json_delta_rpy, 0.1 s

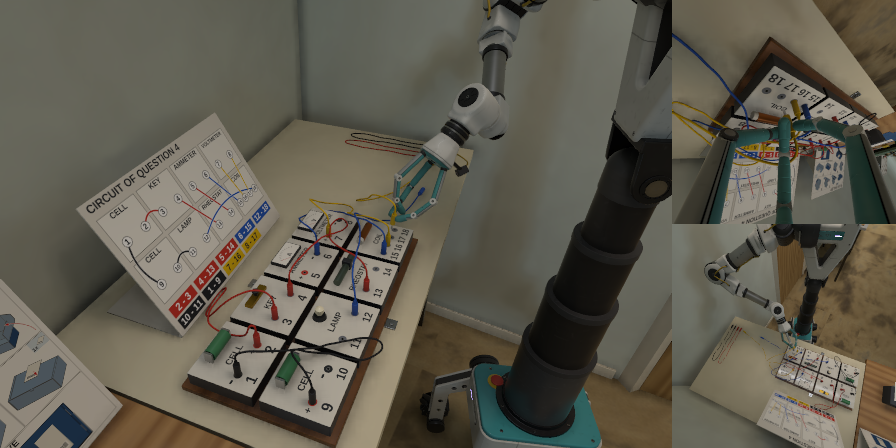R 415 -103 106, 56 43 -71, -2 87 50, 15, tips 0 1 197, 16 11 197, 18 -10 179. Base. Camera 444 753 711, 9 -79 -60, -99 -12 0

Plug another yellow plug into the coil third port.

{"arm": {"position": {"x": 0.2, "y": -0.1, "z": -0.7}, "grip": 0.00}}
